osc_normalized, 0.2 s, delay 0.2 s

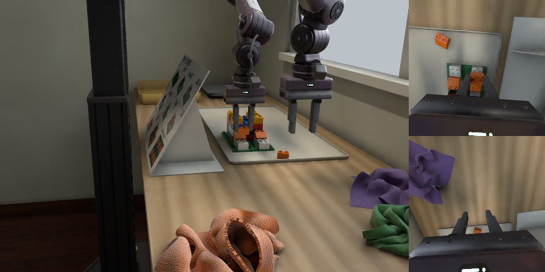R 355 -348 136, 0 0 -100, -100 3 0, 40. L 273 -120 79, 1 0 -100, -100 3 -1, 30. Base. Camera -33 -1217 394, 16 94 -29, 99 -17 1

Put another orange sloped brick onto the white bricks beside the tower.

[0.000, 0.000, 0.000, 0.000, 0.000, 0.000, 0.26, 0.001, -0.008, -0.031, 0.000, 0.000, 0.000, 1.00, 0.000, 0.000, 0.000]
